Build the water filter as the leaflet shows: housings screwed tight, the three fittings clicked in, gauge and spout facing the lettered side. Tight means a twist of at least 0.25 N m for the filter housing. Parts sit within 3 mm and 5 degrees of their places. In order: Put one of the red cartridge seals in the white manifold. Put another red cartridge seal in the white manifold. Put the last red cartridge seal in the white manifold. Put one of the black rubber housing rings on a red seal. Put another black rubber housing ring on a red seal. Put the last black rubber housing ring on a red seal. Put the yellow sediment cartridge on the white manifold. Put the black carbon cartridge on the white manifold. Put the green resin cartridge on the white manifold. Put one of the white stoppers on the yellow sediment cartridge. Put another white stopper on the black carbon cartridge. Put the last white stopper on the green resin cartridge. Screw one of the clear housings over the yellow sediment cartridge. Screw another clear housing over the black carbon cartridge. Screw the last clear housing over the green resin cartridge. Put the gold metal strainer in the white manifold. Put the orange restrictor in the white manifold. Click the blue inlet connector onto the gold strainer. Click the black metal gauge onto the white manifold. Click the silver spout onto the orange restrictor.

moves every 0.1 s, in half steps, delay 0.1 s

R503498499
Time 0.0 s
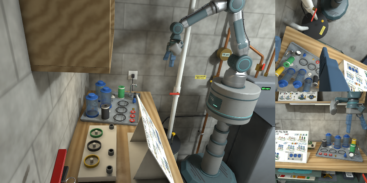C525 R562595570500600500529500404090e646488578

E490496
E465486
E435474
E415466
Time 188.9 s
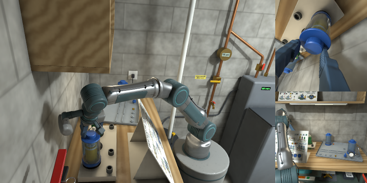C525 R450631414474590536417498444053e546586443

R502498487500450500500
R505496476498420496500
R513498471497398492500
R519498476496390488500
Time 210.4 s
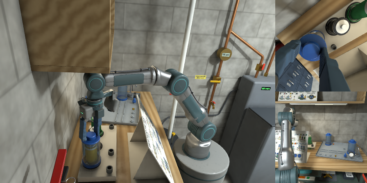C525 R460634420500600499552500586053e546580457

R486502498501418502479
R493500498501454502500
R500498500500484500500
hold
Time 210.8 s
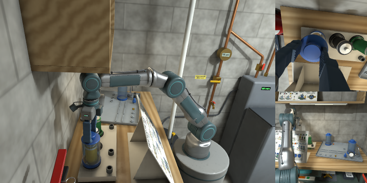C525 R457634419500600500504500600042e543582456

R504496502500506500500
R510496500500536502500
R516496499500568502500
R519496495498592500500
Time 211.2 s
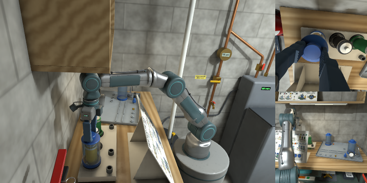C525 R458634419499600500522500597041e545581457

R520496491497608499500
R519496485497614499500
R514496483497614500500
R510496480497614500500
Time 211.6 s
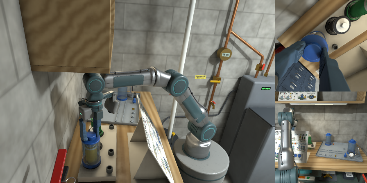C525 R462635417500600501586500551041e547580456

R507496479497616501500
R501496478498616502500
R496496478498614502500
R491496482499614502500
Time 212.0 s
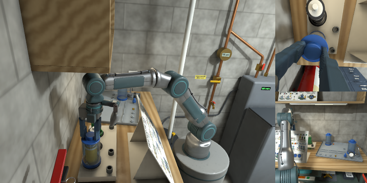C525 R462635412501600501594499466041e545582453

R488496484497614504500
R484496487498614504500
R482496491498614503500
R479496497499614502500
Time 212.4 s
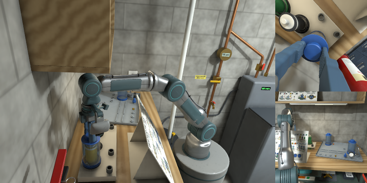C525 R459635409501600500535499406042e541586451

R479498501499616502500
R484500505502606502500
R487500508500588502500
R492500507503554501500
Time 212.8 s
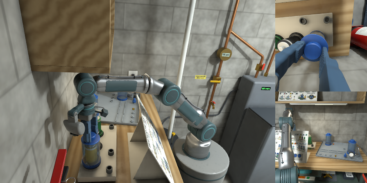C525 R455634409501600499459499409042e537590450

hold
R502500503504506502500
hold
hold
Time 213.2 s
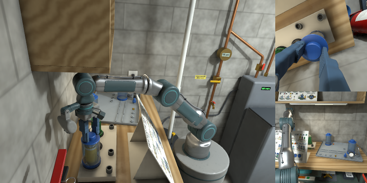C525 R454634409500600499445499416041e537590450

R502500503503502501512
hold
hold
hold
R506498501500496500500
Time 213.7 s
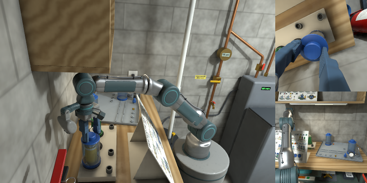C525 R454634409500600500445500417053e537591450

R508496494500472500500
R512494490500446500500
R518494490501424502500
R522496496501412502500
